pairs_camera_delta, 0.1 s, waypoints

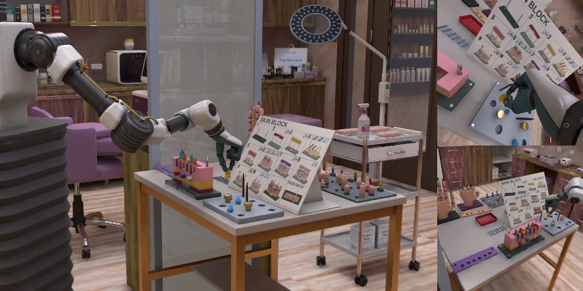R 33 73 2036, 1 98 19, 84 -11 53, 1, tips 15 35 124, 16 57 125, 7 44 65, -10 41 58, -22 41 53. Base. Camera 588, 0 -98 -19

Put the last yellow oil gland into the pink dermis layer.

position x=-57 y=-43 z=+38 rotation rx=+0.4 ry=-0.2 rz=+0.5 grip=-1 thumb thumb_x=+1 thumb_y=+8 thumb_z=-2 index index_x=+1 index_y=-7 index_z=-2 middle middle_x=+0 middle_y=+0 middle_z=+0 ring ring_x=+0 ring_y=+0 ring_z=+0 little little_x=+0 little_y=+0 little_z=+0 | base forward=+0 left=+0 turn_left=+0.0
